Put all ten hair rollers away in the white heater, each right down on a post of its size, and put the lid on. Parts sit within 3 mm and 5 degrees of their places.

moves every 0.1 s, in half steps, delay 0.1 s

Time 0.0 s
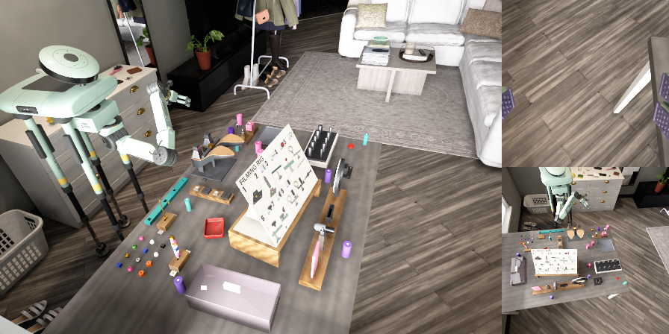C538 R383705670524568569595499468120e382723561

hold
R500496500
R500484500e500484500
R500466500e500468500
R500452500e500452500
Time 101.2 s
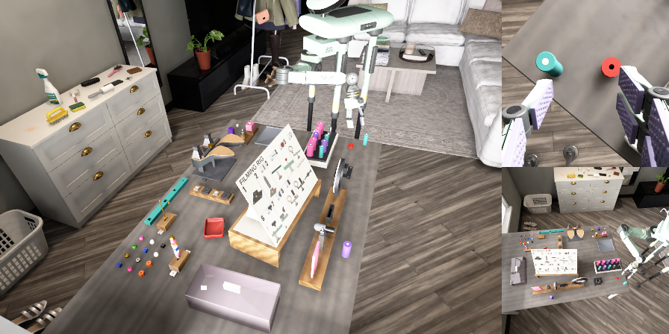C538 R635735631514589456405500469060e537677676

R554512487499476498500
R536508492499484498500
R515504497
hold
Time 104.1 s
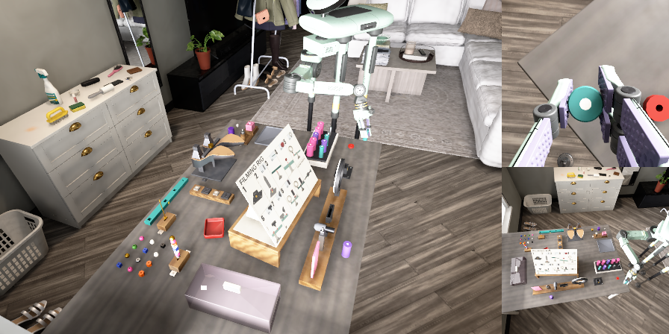C538 R647746626521589459411500455023e546685669

R446444555500512500500
R440458540501524502500
R438472524501532502500
R438482512503536500500
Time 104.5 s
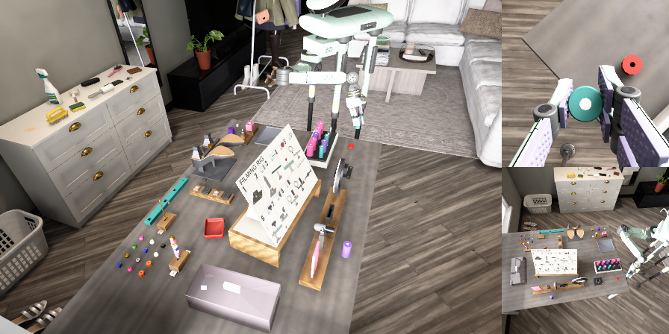C538 R637734637517588456407500463023e536677677

R434484507500538500500
R431484507500540500500
R431484507501540502500e474486526
R433484505501538502500
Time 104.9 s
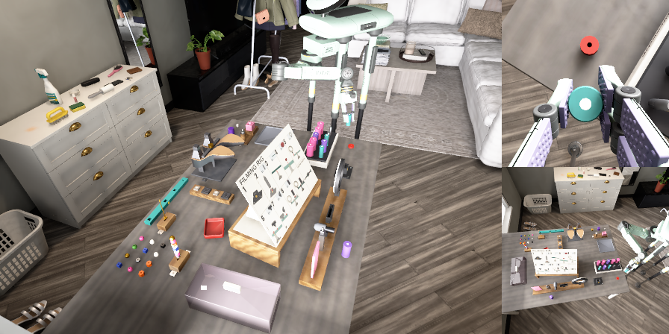C538 R623730639506588454401500489023e530673683

R433484505501538502500
R437484508500536500500
R441486507500534500500
R452488504500528500500
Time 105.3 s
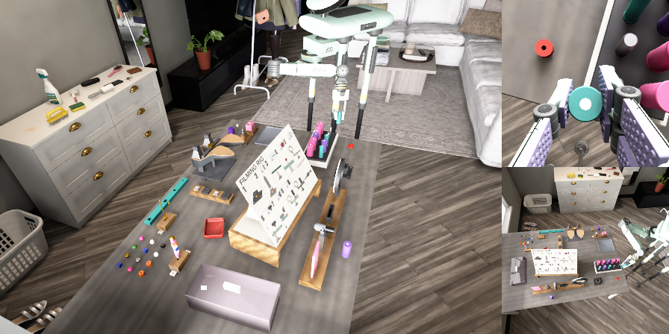C538 R609727641493589454401500516023e525670688

R465490502501520502500
R481494501501512502500
R493498500
hold
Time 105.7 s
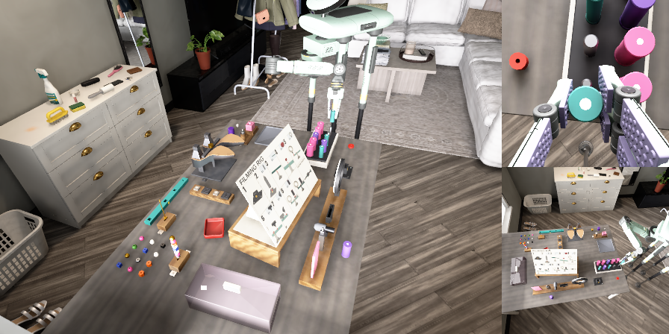C538 R601725642486589456405500531023e523668692

hold
R496508483
R491516470
R492528474
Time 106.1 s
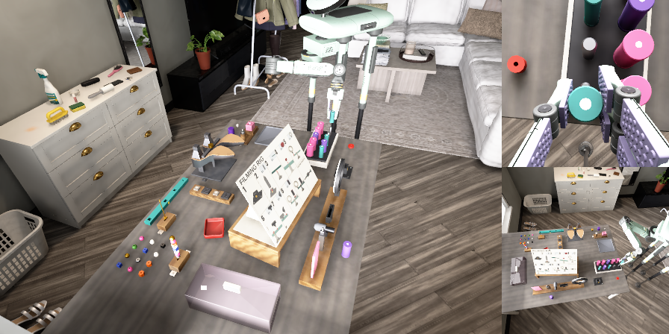C538 R601726640485589457405500531023e523668692

R496534488
R500540497
R500544500
R500546500
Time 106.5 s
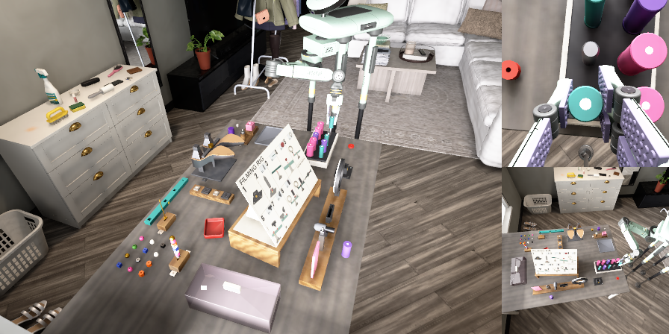C538 R600733637485589457405500531023e523672690

R500546500
R500542500
R500538500
R500524500
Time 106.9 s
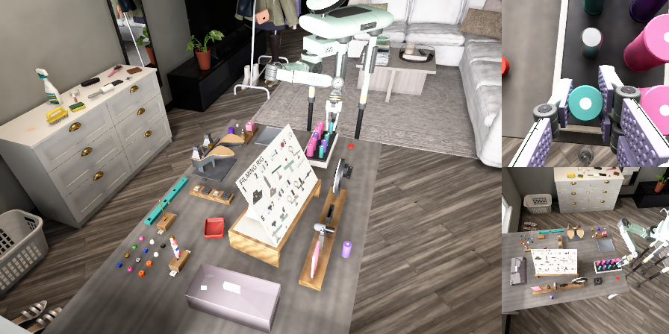C538 R600743637486589456405500531023e522676689

hold
hold
R500504500500500500510
R500504500500500500508
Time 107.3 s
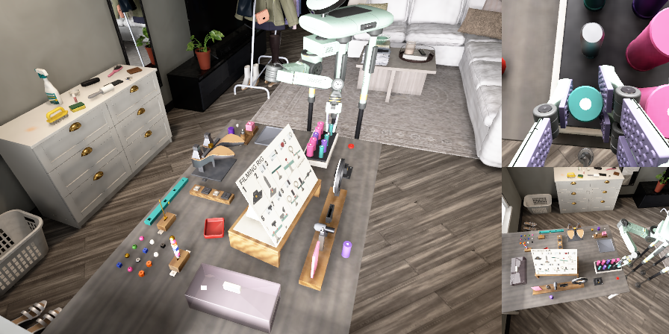C538 R600744637485589456405500531023e523677688

hold
hold
R500494500
R500478500
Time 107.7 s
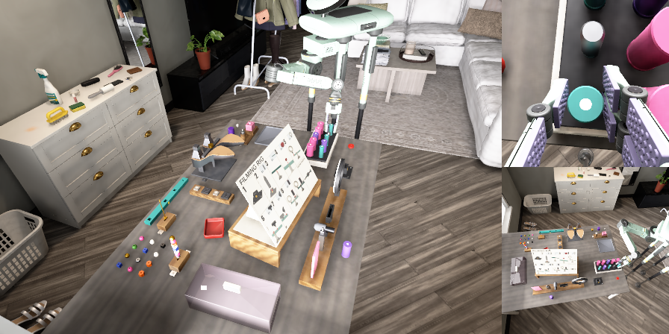C538 R600745637485589456405500531031e523677688

R499458498
R500438500
R500424500
R500420500
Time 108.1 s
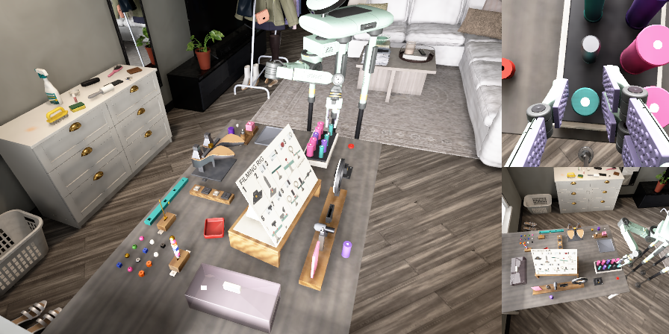C538 R600735637486589456405500531031e522674690

R500426500500500500528
R500442500
R499456498
R499476498
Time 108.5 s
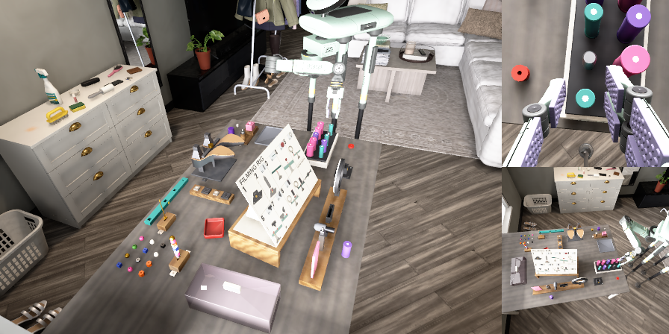C538 R600721637486589456405500531040e523667693

hold
hold
hold
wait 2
B499500499
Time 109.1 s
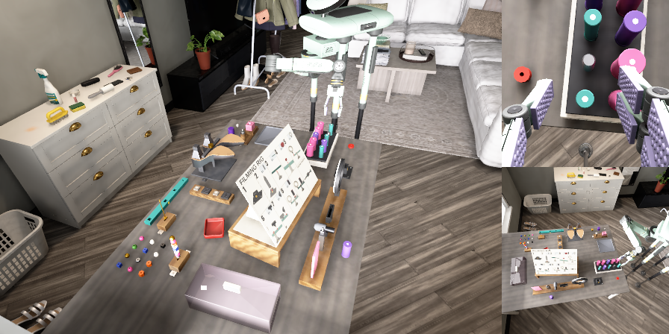C538 R600719637486589456405500531059e523666693

B497502496
B493504491
B488506486
B483509482
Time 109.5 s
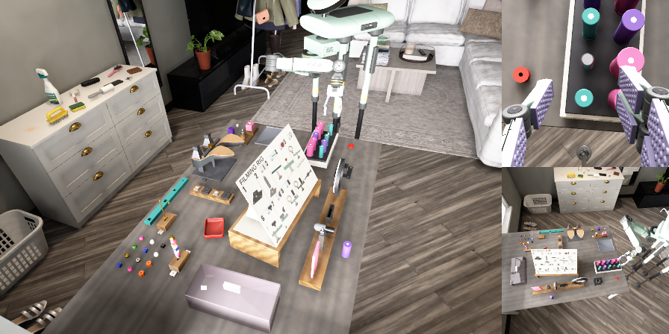C538 R600719637485589456405500532059e523666694

B479511477
B476514472
B473516469
B468518464
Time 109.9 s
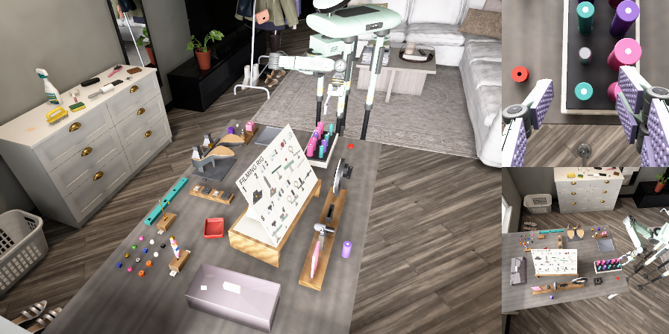C538 R600719640482589457408500539059e528666701

B464520460
B460523455
B458525451
B456526448
